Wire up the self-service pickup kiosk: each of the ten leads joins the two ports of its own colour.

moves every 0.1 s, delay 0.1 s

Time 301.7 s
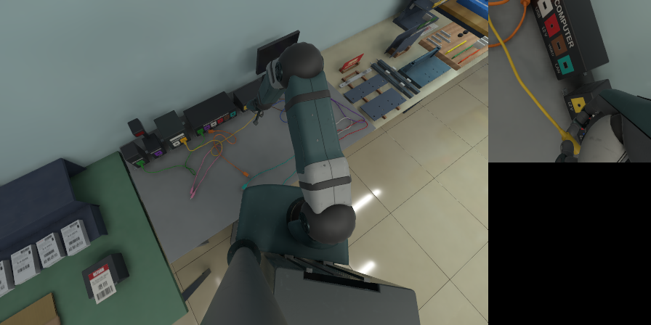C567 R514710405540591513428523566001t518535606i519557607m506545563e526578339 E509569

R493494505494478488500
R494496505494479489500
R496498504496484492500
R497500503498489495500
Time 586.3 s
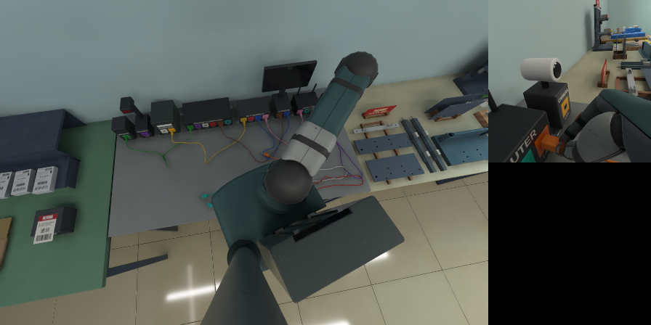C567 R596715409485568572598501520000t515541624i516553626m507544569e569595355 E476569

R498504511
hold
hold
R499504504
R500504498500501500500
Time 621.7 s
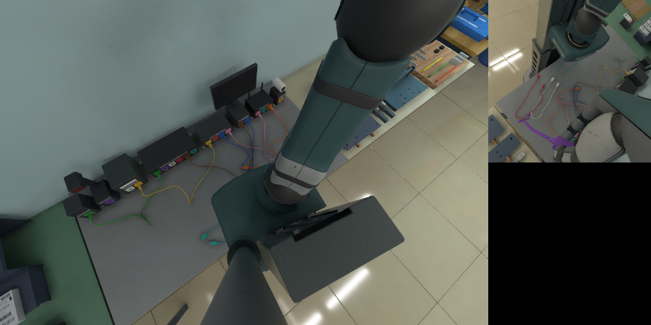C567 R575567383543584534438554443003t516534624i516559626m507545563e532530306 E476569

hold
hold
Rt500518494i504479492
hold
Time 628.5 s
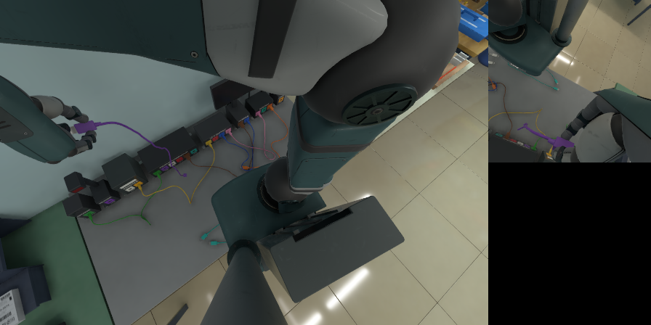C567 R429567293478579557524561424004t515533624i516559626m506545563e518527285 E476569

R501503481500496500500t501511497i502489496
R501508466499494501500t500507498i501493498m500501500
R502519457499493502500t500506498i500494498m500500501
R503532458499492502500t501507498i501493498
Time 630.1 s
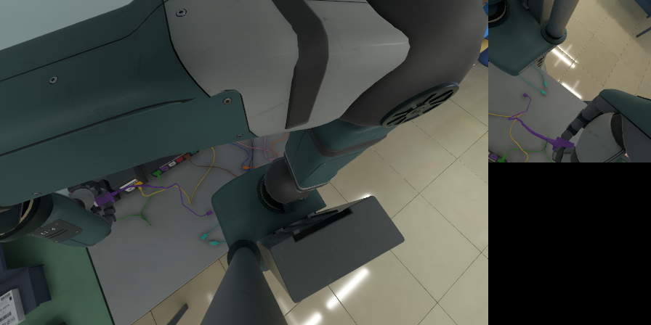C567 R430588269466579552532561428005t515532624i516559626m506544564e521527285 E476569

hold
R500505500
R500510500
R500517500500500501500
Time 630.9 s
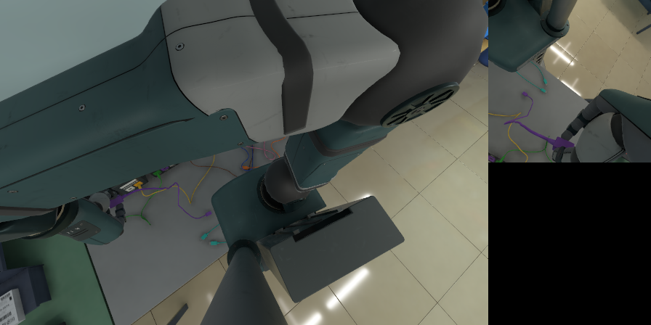C567 R430599269465578552530562427005t515533624i516559626m506544564e520527285 E476569

R493558500497509505500t501510497i502490497m500500499
R491552501497512506500t501511497i502489497
R491544502496513506500t501512496i502487496m500500499
R495527501497509504500t501513496i502486495
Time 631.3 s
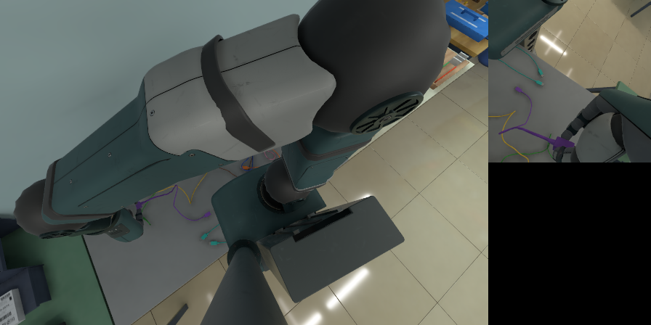C567 R427622270467578553517561422004t515533624i516560626m506545564e515527283 E476569

R497513499498504503500
R494519500497508504500t501511497i502488496m500500499
R488536502495515506500t501507498i501493498
R483549503493520507500t501506498m500500501
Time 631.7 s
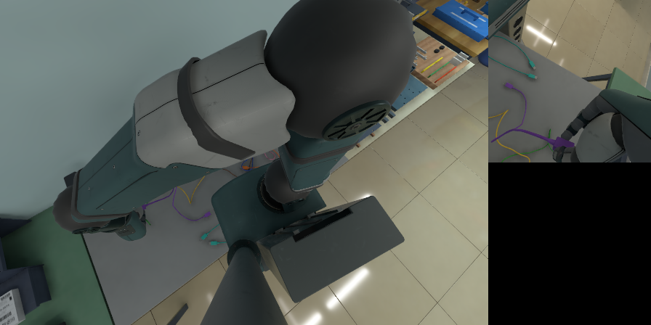C567 R424632270469578554504558419004t515533624i516559626m506545563e509528282 E476569

R482554503492522508500t501508498i501492498m500500501
R482556504491523508500t501510497i501490497
R484552504491521508500t501511497i502489497m500500499
R488536502494514506500t501512497i502487496
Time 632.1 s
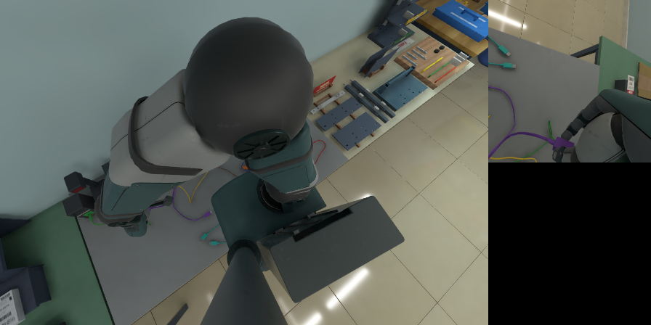C567 R418653272478581555473549417004t515533624i516559626m506545564e494532280 E476569

R494518500496507504500t501513496i502486495
R496516500497507504500
R493525502495510504500t501509497i502491497
R487540503492515506500t501506498i501494498
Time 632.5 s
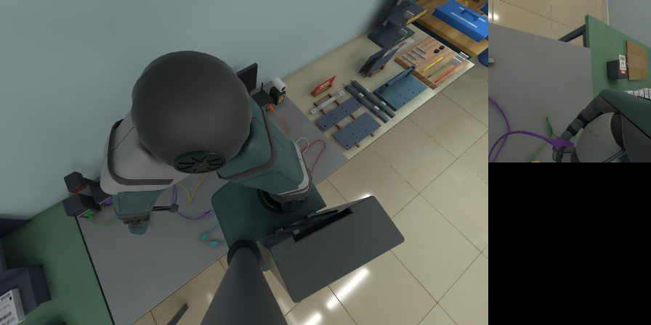C567 R414665273480583552457540419004t515533624i516559626m507545563e483536279 E476569

R483550504490519507500m500500501
R483555505489521508500t501508498i501492498
R483553505488520509500t501509497i501491497
R487542504490515508500t501510497i502489497
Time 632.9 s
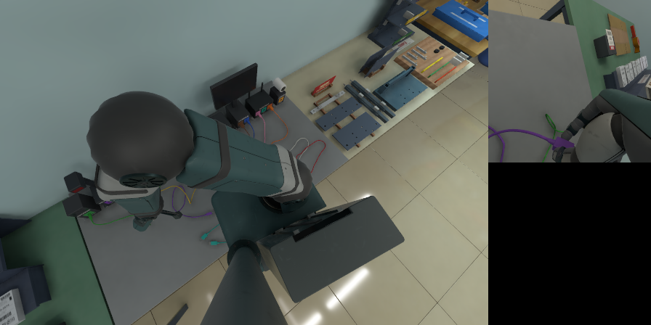C567 R408684274486588545435526429005t515533624i516559626m507545563e466548278 E476569

R491529503493511505500t501511497i502488496
R495519502495507503500t501513496i502487495m500500499
R495517501496506503500t501511497i502488496
R491528504494509505500t501507498i501493498
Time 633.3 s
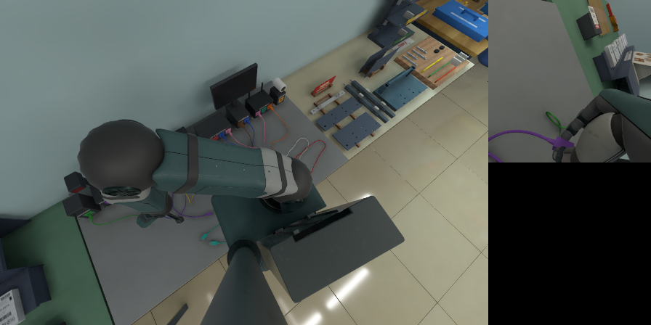C567 R404698276486591538421513440004t515533624i516559626m507545563e455560278 E476569

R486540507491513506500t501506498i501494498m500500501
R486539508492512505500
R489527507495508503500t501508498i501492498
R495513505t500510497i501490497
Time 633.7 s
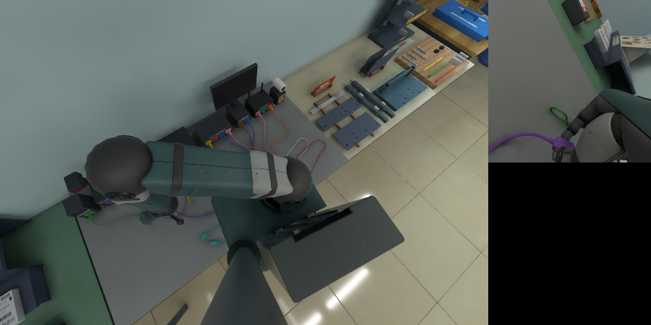C567 R400711277486594531413503451005t516533624i516559626m507545563e447573280 E476569

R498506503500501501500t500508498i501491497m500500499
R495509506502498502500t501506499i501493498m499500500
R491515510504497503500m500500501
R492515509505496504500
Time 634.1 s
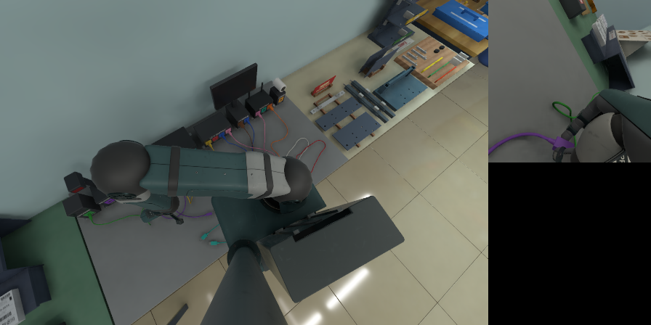C567 R397716279484594531412500453004t515533624i516559626m506545563e444578281 E476569

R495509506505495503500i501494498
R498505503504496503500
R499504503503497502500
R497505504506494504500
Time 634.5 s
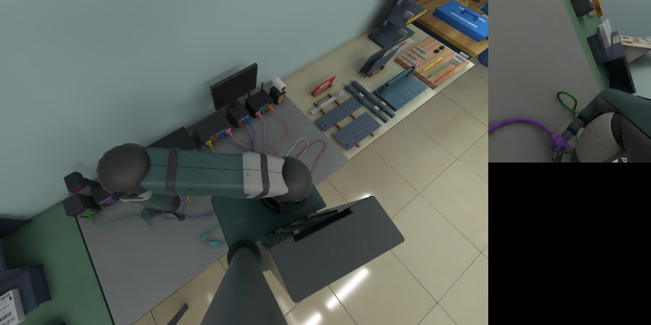C567 R395721282478591536414500448005t516533624i516559626m507545564e442584282 E476569

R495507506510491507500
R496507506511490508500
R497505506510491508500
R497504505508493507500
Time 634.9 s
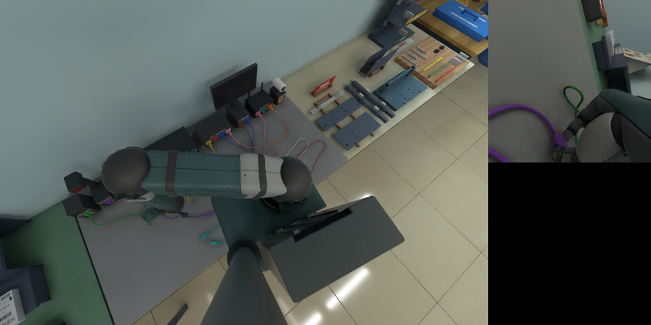C567 R393723285467584543420500439005t516533624i516560626m507545564e440589283 E476569

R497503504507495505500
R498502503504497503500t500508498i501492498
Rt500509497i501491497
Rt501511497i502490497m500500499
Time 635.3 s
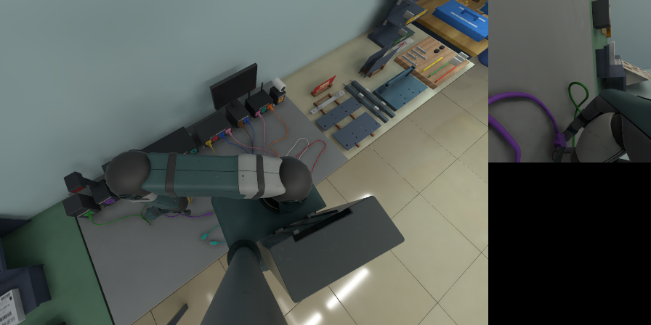C567 R391723286457577548426500433004t516533624i516559626m507545564e439592283 E476569

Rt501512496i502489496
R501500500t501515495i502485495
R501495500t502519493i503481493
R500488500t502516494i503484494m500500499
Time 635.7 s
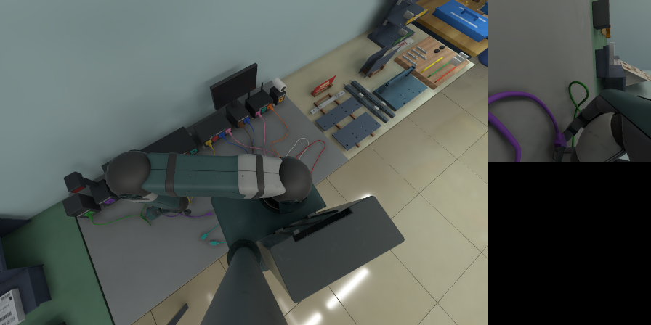C567 R391723286457576548426500433004t515533624i516559625m507545563e439593283 E476569

R498481500t501510497i502489497
R496477499t501508498i501491498
R487471497
R482470495499500499500i501490497
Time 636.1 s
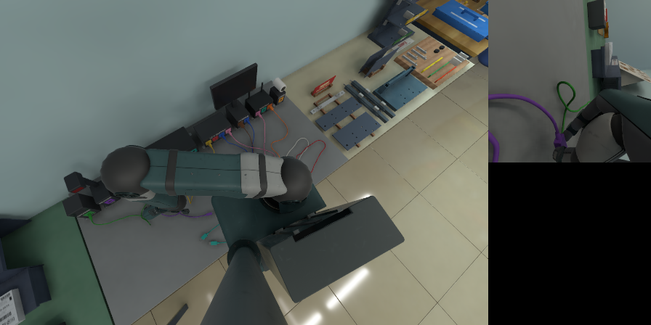C567 R390717286457577548426500433004t515533624i516560626m507545563e441586283 E476569

R486479496
R492490497
R488491496
R477485493499500499500
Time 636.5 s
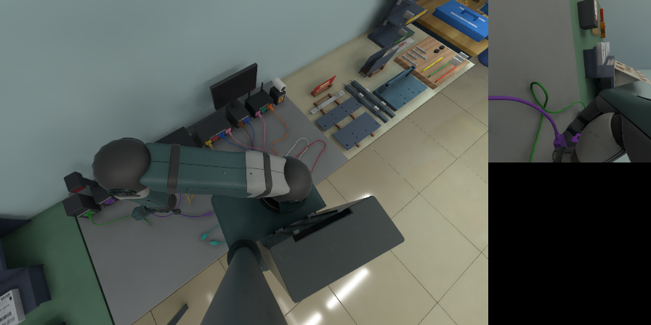C567 R385709285458578547426500433004t515533624i516559626m507545563e444579282 E476569

R468485490498500499500
R466488490498500499500
R478494493
R489498496
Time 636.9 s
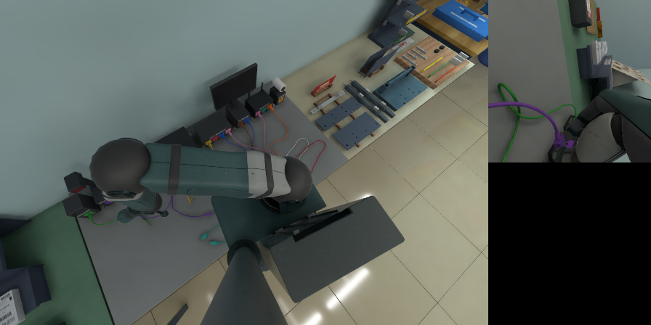C567 R373703281459579545426500433004t515533624i516559626m507545562e445576281 E476569

R484501494499500500500
R471504491498500499500
R466508490
R471510491498500499500t501511497
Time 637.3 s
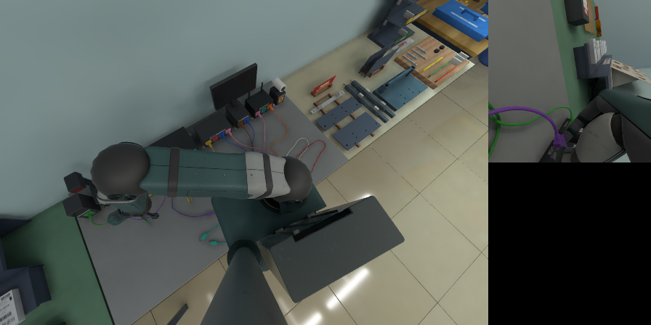C567 R365703279459580544426499433004t515533624i516559626m507545562e443579280 E476569

R484507494t501513496i502488496
R493503497t501514495i502486495
R488507498499500500500t501512496i502488496
R479515500499501499500t501509497i501491497
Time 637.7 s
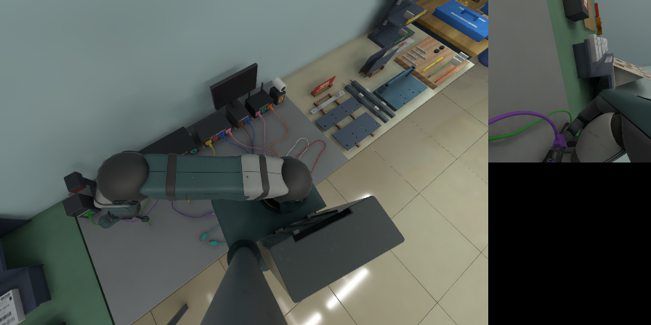C567 R357706277460581543425499433004t515533624i516559626m507545562e441585279 E476569

R477518505499502499500
R482515511499502500500t502511497i502489496
R488511513500502501500t501513496i502487495
R491509512500502501500t501509497i501491497
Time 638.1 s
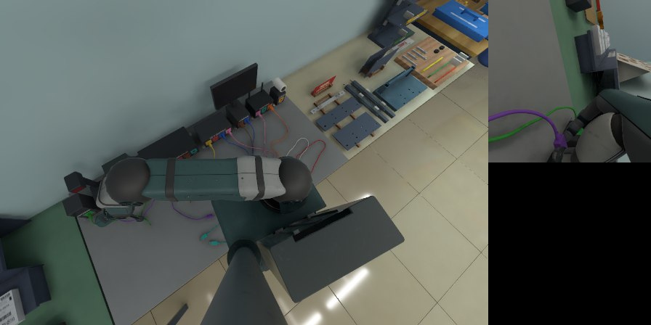C567 R349713279463582543424499435004t515533624i516559626m507545563e439595280 E476569

R495506507
hold
hold
hold
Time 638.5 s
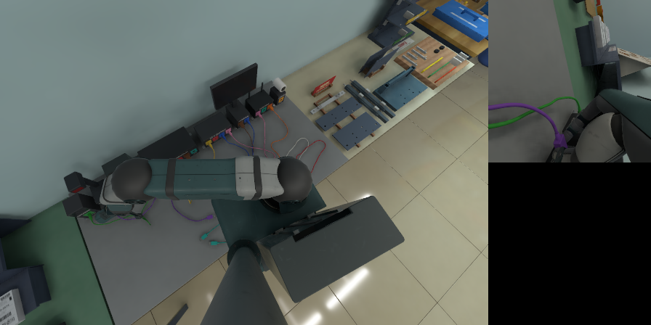C567 R347715282463582544423499437004t515533624i516559626m507545563e438599282 E476569

R499500501t501514496i502487496
R499500503499501501500t502516495i503485495
R499499503499501502500
R499499503499501502500
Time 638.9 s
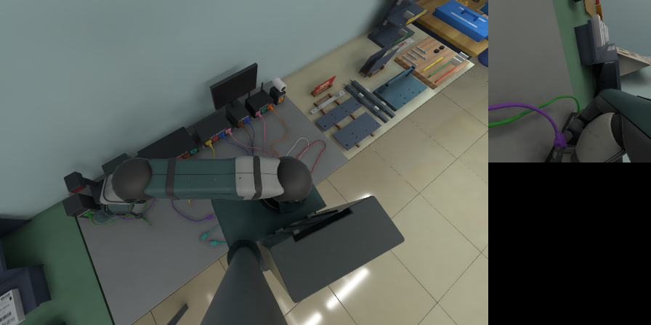C567 R346715282463582544422498437003t515534624i516559626m507545563e438599282 E476569

R498499503i502484494
R498500503499501502500
R498499503
R499499503499501502500
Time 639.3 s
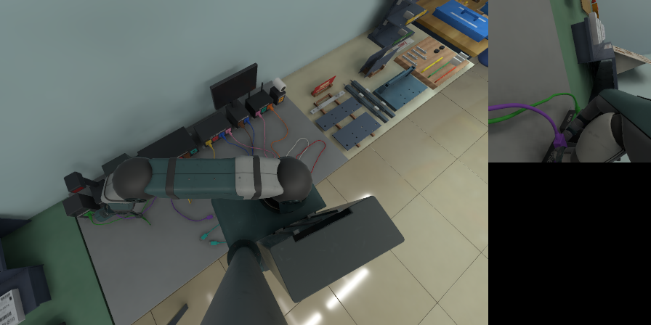C567 R345715283461581543421495438003t515533624i516559626m507545563e438600282 E476569

R498499503
R499500503
R498499503500500500500
R498499503
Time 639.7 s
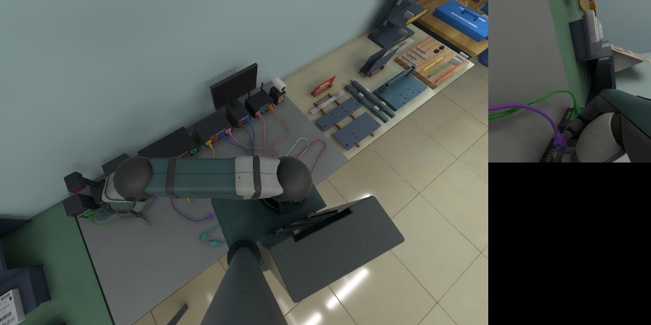C567 R345715284460581544421494439003t515533624i516559626m507545563e438600283 E476569

R499499503500500500500
hold
R499500501
R498501500
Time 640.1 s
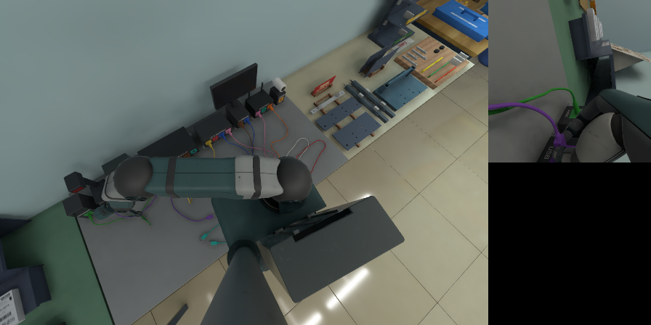C567 R344715285461581544421494439003t516533624i516559626m507545563e438600283 E476569

hold
R500500502500500500500
R499499503
R498500503500501500500
